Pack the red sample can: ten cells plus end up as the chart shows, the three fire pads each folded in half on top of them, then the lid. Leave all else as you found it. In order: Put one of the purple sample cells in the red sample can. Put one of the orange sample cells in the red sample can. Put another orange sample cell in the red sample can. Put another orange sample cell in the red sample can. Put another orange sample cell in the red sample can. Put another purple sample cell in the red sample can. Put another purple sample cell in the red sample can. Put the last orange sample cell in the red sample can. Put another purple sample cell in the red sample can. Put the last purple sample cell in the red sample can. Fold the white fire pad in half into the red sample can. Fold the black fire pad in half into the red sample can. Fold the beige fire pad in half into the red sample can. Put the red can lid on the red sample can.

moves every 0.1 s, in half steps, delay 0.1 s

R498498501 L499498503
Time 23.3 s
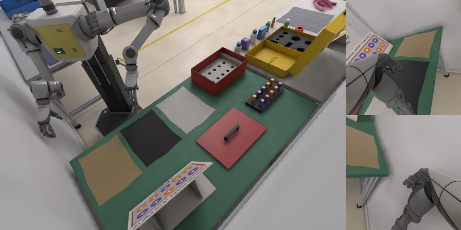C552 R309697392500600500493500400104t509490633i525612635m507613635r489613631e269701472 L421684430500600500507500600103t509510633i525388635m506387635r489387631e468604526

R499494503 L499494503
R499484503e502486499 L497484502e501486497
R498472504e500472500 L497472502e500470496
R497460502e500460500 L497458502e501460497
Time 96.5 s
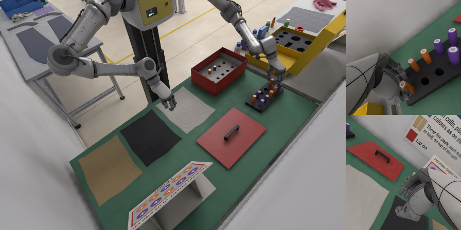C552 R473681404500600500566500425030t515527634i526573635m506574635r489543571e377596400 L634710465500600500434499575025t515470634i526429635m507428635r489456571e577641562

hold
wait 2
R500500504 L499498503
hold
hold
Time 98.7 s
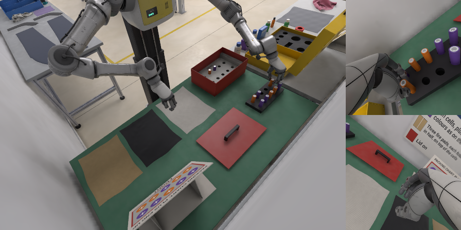C552 R474681405500600500566500425030t515527634i526573635m506574635r489543571e378597400 L634710466500600500434499575012t516464634i526433636m506437634r489456565e578641562

L498472501t501487496i498509497r500499497
L497468502t501487496r500499497
L497466502t501485495i498510496r500499497
L499466503t501484495i498511496m500504498
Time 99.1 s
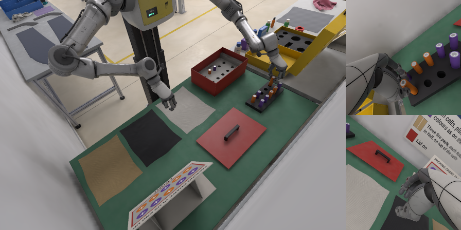C552 R474681405500600500566500425030t515527634i526573635m506574635r489543571e378597400 L634705466500600500434500575012t516463634i526433636m506437634r489455562e579639563

L501470502t501484494r500499499e513484502
L498476501t501484495r500499499e510486501
L498486501t501484495
Lt501485495
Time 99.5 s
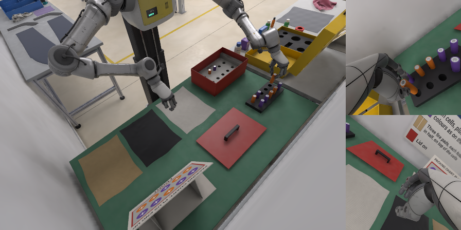C552 R474681405500600500566500425030t515527634i526573635m506574635r489543571e378597400 L634699466500600500434500575011t516463634i526433635m506438634r489454560e581637565

Lt501485495
Lt500485495
Lt500484495
Lt500484495
Lt500485495m501503499
Lt500485495
Lt500485495i498512496
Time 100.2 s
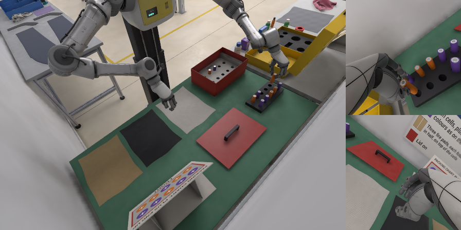C552 R474681405500600500566500425030t515527634i526573635m506574635r489543571e378597400 L634699466500600500434499575011t516463634i526433635m506437634r489454560e581636565

Lt500485495
Lt500485495
Lt500485495
Lt500485495
Lt500485495
Lt500485495
L499504503t500485495
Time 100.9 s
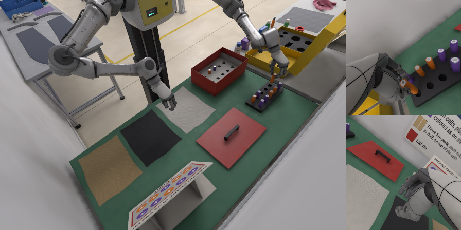C552 R474681405500600500566500425030t515527634i526573635m506574635r489543571e378597400 L634699466500600500434499575011t516463634i527433635m507437634r489454560e581636565

L498510504t500485495
L498514504t500485495
L500514504499500498500t500485495i497512496
L499514503t500485495
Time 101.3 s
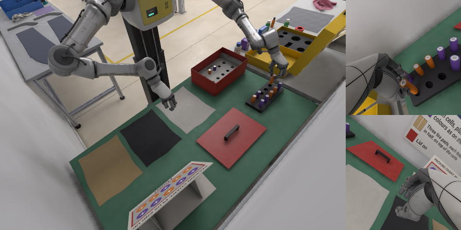C552 R474681405500600500566500425030t515527634i526573635m506574635r489543571e378597400 L634702466500600500434500575011t516463634i527433635m507437634r489454560e580638565

L498514501t500485495
L498512501t500485495
L499510503t500485495
L499508503t500485495
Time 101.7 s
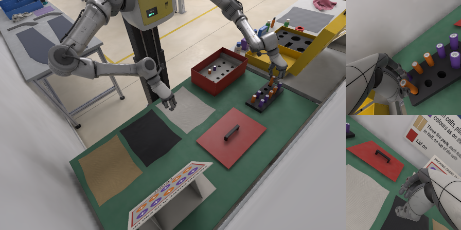C552 R474681405500600500566500425030t515527634i526573635m506574635r489543571e378597400 L635705466500600500434500575011t516463634i526433635m507437634r489454560e579639564

L497508502t500485495
L497508502t500485495
L499508503t500485495
L499508503t500485495
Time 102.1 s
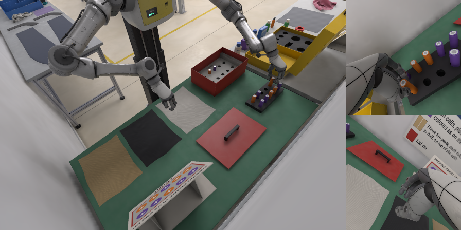C552 R474681405500600500566500425030t515527634i526573635m506574635r489543571e378597400 L634708466500600500434500575011t516463634i526433635m507437634r489454560e578640563

L498508501t500485495
L498508501t500485495m500503499
L498506501t500485495
L498504501t500485495
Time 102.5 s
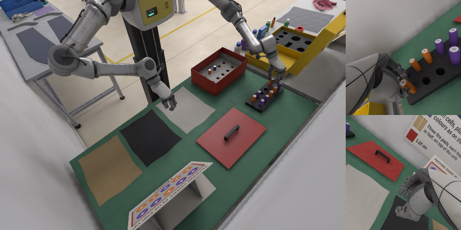C552 R474681405500600500566500425030t515527634i526573635m506574635r489543571e378597400 L634710466500600500434500575011t516463634i526433635m507437634r489454560e578641563

Lt500485495
Lt500485495
Lt500485495i497513496
Lt500488496i498510497m500502499
Lt500496499i499503499m500501500
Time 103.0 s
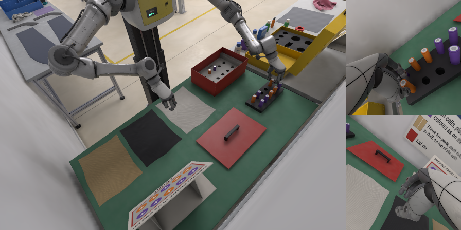C552 R474681405500600500566500425030t515527634i526573635m506574635r489543571e378597400 L634710466500600500434500575011t516463634i526433636m507437635r489454560e577641562

Lt500501500i501500500m500499500
Li500499500
Lt500501500m500499500
Li499499500m500499500
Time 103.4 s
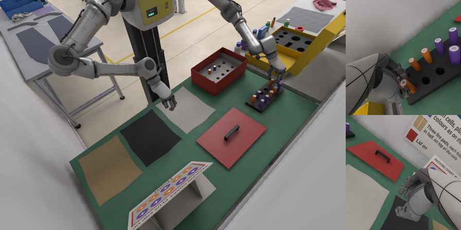C552 R474681405500600500566500425030t515527634i526573635m506574635r489543571e378597400 L634710466500600500434500575015t516465634i527432636m507436635r489454560e578641562

Lt500502500i500497500m500496500
Lt499503500i500496500
Li500497500
Li500500499
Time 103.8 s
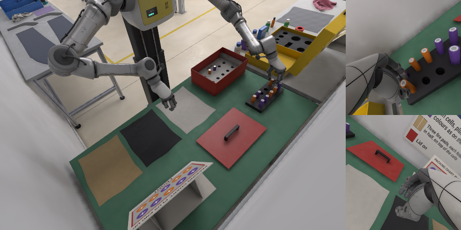C552 R474681405500600500566500425030t515527634i526573635m506574635r489543571e378597400 L634710466500600500434500575021t516468634i526428636m507432635r489454560e578641562

Lm500498500r500501504
Li500501500r500503507
Lt500501500r500503507
Lr500501506
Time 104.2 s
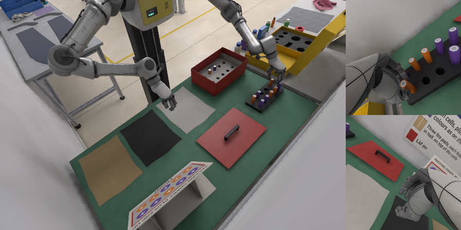C552 R474681405500600500566500425030t515527634i526573635m506574635r489543571e378597400 L634710466500600500434500575022t515468634i526429635m507431635r489456565e578641562

Lm500499501
hold
L498498501
L496496500
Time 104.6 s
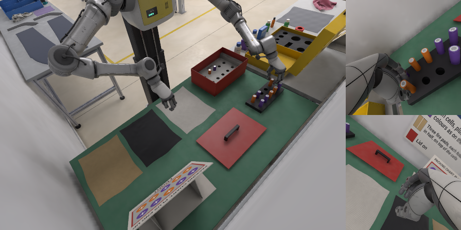C552 R474681405500600500566500425030t515527634i526573635m506574635r489543571e378597400 L634710466500600500434500575024t515469634i526429636m507429636r489456569e577641562

hold
L498498501
hold
hold
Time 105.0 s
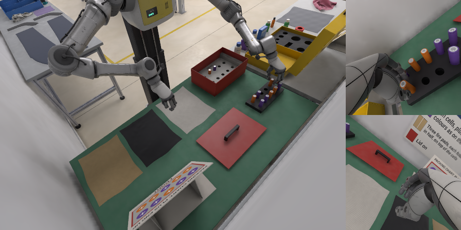C552 R474681405500600500566500425030t515527634i526573635m506574635r489543571e378597400 L634710466500600500434500575024t515469634i526429636m507429636r489456569e577641562

Lt500498500i499503500m500502500r500500502
Lt501495500i499506500m500506500
Li500506500
Lt501496500i500506500m500505500
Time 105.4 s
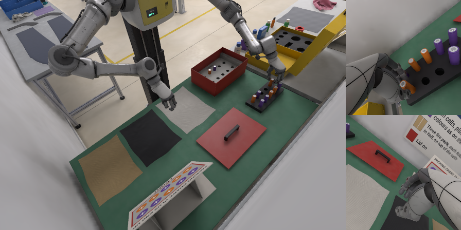C552 R474681405500600500566500425030t515527634i526573635m506574635r489543571e378597400 L634710466500600500434500575017t516467634i525433636m507433636r489456571e577641562

Lt500494498i500504498m500503498
Lt502480493i498509496m499509495r500500497
Lt503470487i497514494m499513493
Lt503473489i498513495m499511494r500500497
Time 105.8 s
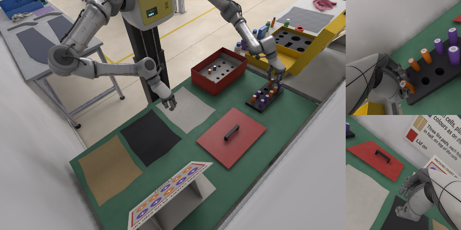C552 R474681405500600500566500425030t515527634i526573635m506574635r489543571e378597400 L634710466500600500434500575012t516464634i526435635m507436634r489456570e577641562

Lt503473489i498515495m500512495r500500497
Lt502473489i497516494m500513494r500500497
Lt502474489r500500497
L498496501t502479492i497514495m499510495r500499497
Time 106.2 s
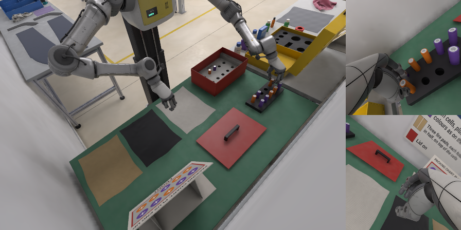C552 R474681405500600500566500425030t515527634i526573635m506574635r489543571e378597400 L634710466500600500434500575011t516463633i526434635m507436635r489456566e577641562

L498488501t501485495i498510497m499507497r500499497
L499478503t501486496r500499497
L499472503t501486496m500506498r500499497
L498468501t501486496
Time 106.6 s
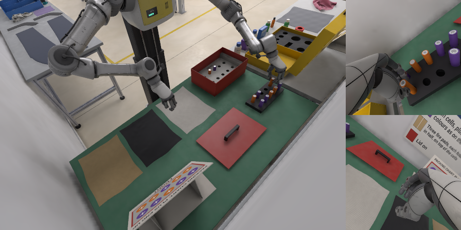C552 R474681405500600500566500425030t515527634i526573635m506574635r489543571e378597400 L634707466500600500434500575012t516464634i526434635m507436635r489455562e578640563

L498468501t501483494m500506497r500499498
L498468501t501482493i498511496m500507496
L499470503t501480493i498512496m500508497
L498474501t501480493
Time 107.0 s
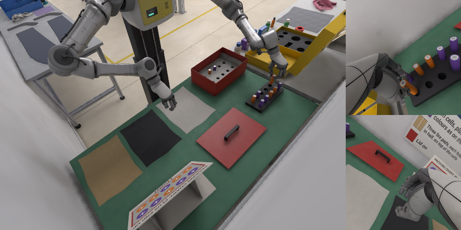C552 R474681405500600500566500425030t515527634i526573635m506574635r489543571e378597400 L634700466500600500434500575012t516464634i526434635m507436634r489454560e580638565

Lt501478492i497513495m499509496
L498494501t501479492
Lt501480492
Lt501480493
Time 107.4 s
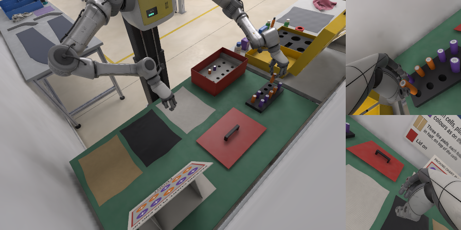C552 R474681405500600500566500425030t515527634i526573635m506574635r489543571e378597400 L634699466500600500434500575011t516463634i526434635m506437634r489454560e581637565

Lt501479492
Lt501478492i498514495
Lt501478491
Lt501478492
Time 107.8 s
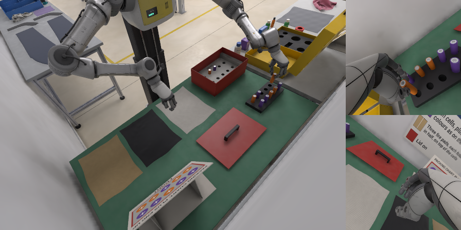C552 R474681405500600500566500425030t515527634i526573635m506574635r489543571e378597400 L634699466500600500434500575011t516464634i526435635m506437634r489454560e581637565

Lt501478492i497513495m500508497
Lt501479492
Lt501479492
Lt501480493
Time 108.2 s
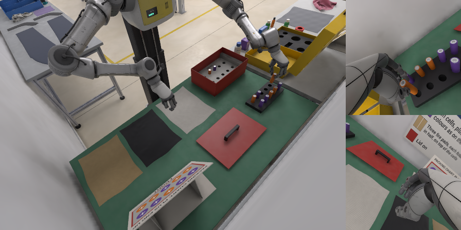C552 R474681405500600500566500425030t515527634i526573635m506574635r489543571e378597400 L634699466500600500434500575011t516463633i526435635m506437635r489454560e581637565

Lt501480493m500507497
Lt501480493
Lt501481493
Lt500481493
Lt500481493
Lt500481493
Lt500480493
Lt500480493
Lt500480493
Lt500480493
Lt500481493
Lt500481493m500506497
Lt500481493
Lt500480493
Lt500480493
Lt500480493i497514495
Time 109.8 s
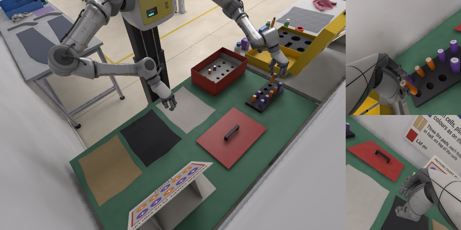C552 R474681405500600500566500425030t515527634i526573635m506574635r489543571e378597400 L634699466500600500434500575011t516463634i526435635m506437634r489454560e581637565

Lt500480493
Lt500480493
Lt500480493
Lt500480493
Lt500480493
Lt500480493
Lt500480493
L499496503t500480493
L499488503t500480493
L498476501t500480493
L497460502t500480493
L494444506t500480493e518474511
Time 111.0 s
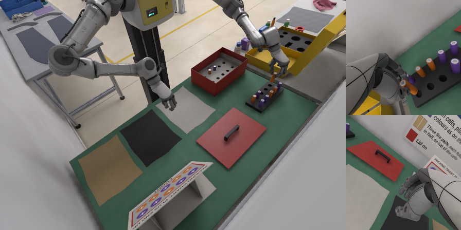C552 R474681405500600500566500425030t515527634i526573635m506574635r489543571e378597400 L634697466500600500434500575011t516463634i526435635m506437634r489454560e581636566

L486430515t500480493m500506498
L477422525t500480493
L462430538t500480493
L449442548t499480493
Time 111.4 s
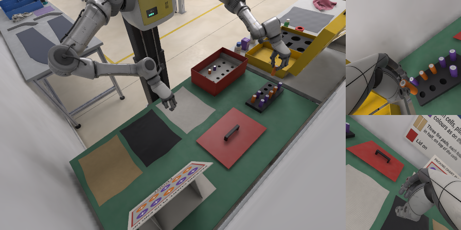C552 R474681405500600500566500425030t515527634i526573635m506574635r489543571e378597400 L632683468501600500434501575011t516463634i526435635m506437635r489454560e584631572

L440460557t499481493
L436476562t499481493
L433492564t499481494
L434498565t499481494m501505498e483492567
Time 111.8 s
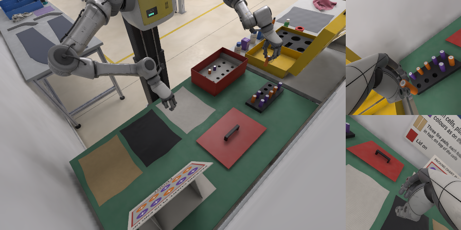C552 R473681405500600500566500425030t515527634i526573635m506574635r489543571e378597400 L620674480501600499434501575011t516463633i526435635m506437635r489454560e584629586

L432500566499500503500t499481494
L431500565t499482493
R498498501 L431500565t499482494m500505498
L430500567t499483494i496513495m500504498
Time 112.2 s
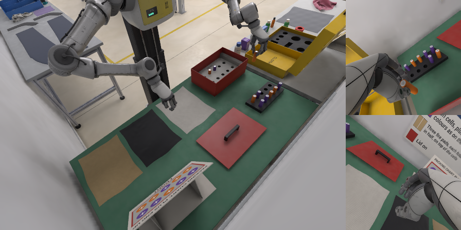C552 R474681405500600500566500425030t515527634i526573635m506574635r489543571e378597400 L606674493501600499434502575012t516464634i527435635m507436635r489454560e578627602

L432500566t499483494
L432500566498500501500t499484494
L431500565t499482494i498513495m500505498
L431502565t499480493i498514495m499506498e464484562
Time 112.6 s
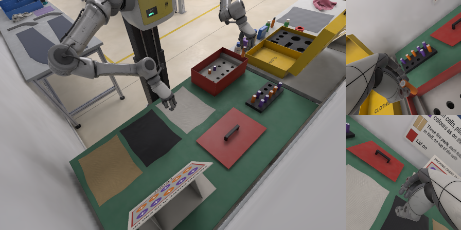C552 R474681405500600500566500425030t515527634i526573635m506574635r489543571e378597400 L590674509501600497434502575012t516464634i525435635m507436635r489454560e568625620

L431510565t500478492m499507497
L434520563t500478492i498514495
L442538556t499479492
L454556545t499479492
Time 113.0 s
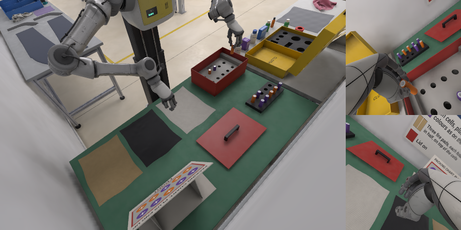C552 R474681405500600500566500425030t515527634i526573635m506574635r489543571e378597400 L577676520501600497434502575012t516464634i525435635m507436635r489454560e561624630

L468568529500500500500t499479492
L480568518t499479492i497515494
L491556508t499479492
L497544502t499479492
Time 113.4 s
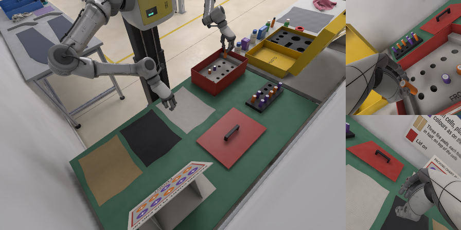C552 R474681405500600500566500425030t515527634i526573635m506574635r489543571e378597400 L570689527501600497434502575012t516464634i526435635m507436635r489454560e549630636

L499532503t499479492
L499522503t499479492
L498510501t499479492
L498502501t499479492
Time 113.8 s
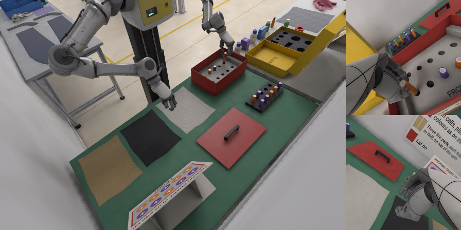C552 R474681405500600500566500425030t515527634i526573635m506574635r489543571e378597400 L570697527500600498434502575012t516464634i525435635m507436635r489454560e545634635

Lt499479492
Lt499479492
Lt499479492
L497502502t499478492
L497504502t499478492
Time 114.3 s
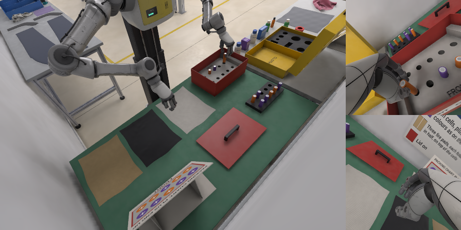C552 R474681405500600500566500425030t515527634i526573635m506574635r489543571e378597400 L570698527500600497434502575012t516464634i525435635m507436635r489454560e545634635

L498506501t499478492
L499508503t498479492
L499508503t498479492
L498508501t498479492
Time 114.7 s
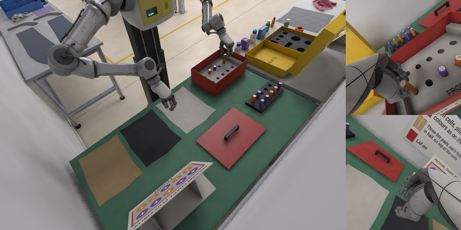C552 R474681405500600500566500425030t515527634i526573635m506574635r489543571e378597400 L570700528500600497434502575012t516464634i525435635m507436635r489454560e544635635

L498508501t498479492
L498508501t498479492
L498510501t498479492
L498514501t498479492e501502497
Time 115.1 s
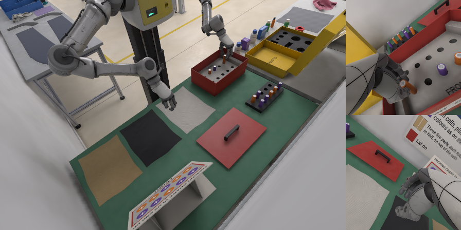C552 R474681405500600500566500425030t515527634i526573635m506574635r489543571e378597400 L570702527500600498434502575012t516464634i525435635m507436635r489454560e543637634

L499518503t498479492
L499522503t498479492
L498522501t498479492
L498520501t498479492
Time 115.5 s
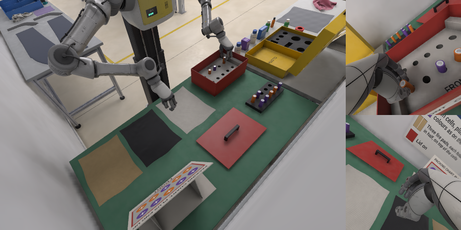C552 R474681405500600500566500425030t515527634i526573635m506574635r489543571e378597400 L570707527500600498434502575012t516464634i525435635m507436635r489454560e542638634

L498514501t498479492
L498510501t498479492
Lt498479492
Lt498479492
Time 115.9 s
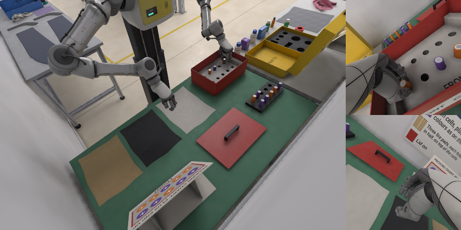C552 R474681405500600500566500425030t515527634i526573635m506574635r489543571e378597400 L570709527500600498434502575012t516464634i525435635m507436635r489454560e540639633

Lt498479492
Lt497479492
L499500503t498484494i498511496m500505498
Lt499494499i499504499m500502500
Lt500501500i500499500m500499500
L498498501
Li500499500m500499500
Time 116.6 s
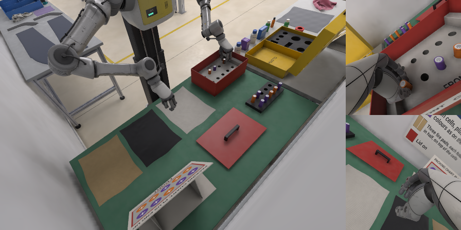C552 R474681405500600500566500425030t515527634i526573635m506574635r489543571e378597400 L570709528500600497434502575015t516466634i526433635m507435635r489454560e540639633

Lt500500499i500499500m500499500
Lt500502500i500497500m500497500
Lt499505500i500495500m500493500r500501503
Lr500501506
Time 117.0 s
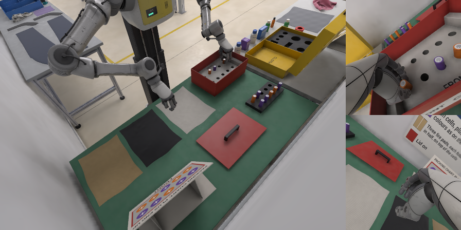C552 R474681405500600500566500425030t515527634i526573635m506574635r489543571e378597400 L570709527500600497434502575020t516468634i526430635m507432635r489454560e540639633

Lr500501506
Lm500499500r500501506
Lr500501505
Lr500501505
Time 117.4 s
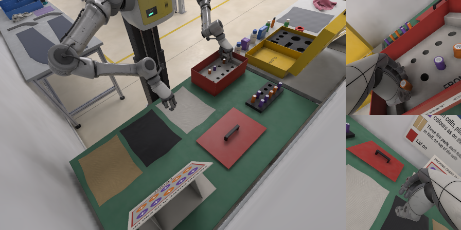C552 R474681405500600500566500425030t515527634i526573635m506574635r489543571e378597400 L570709527500600497434502575027t515471634i526428636m507428635r489456568e540639633

Lr500501503
hold
hold
L498488501
L498476501
